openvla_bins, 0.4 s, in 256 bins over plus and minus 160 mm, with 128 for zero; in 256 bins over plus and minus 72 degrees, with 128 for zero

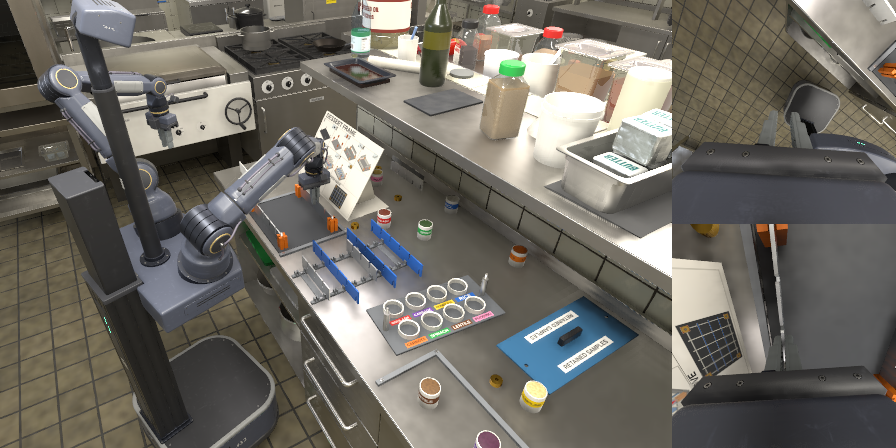R -80 -90 1737, 0 81 59, -87 29 -40, 3. L -632 -300 1708, 1 81 59, 88 27 -39, 18. Base. Camera 1009, 0 -81 -59

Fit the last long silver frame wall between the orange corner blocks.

128 134 133 128 128 128 0 128 128 128 128 128 128 43 128 128 128
